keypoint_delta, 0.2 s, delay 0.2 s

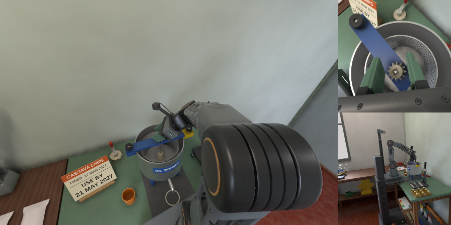R -48 462 408, -69 72 12, 18 1 98, 39. Base. Head -27 40. Camera 749, 0 64 77, 100 0 0

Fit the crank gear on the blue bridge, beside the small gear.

R499475504499499492499500502 B500500500
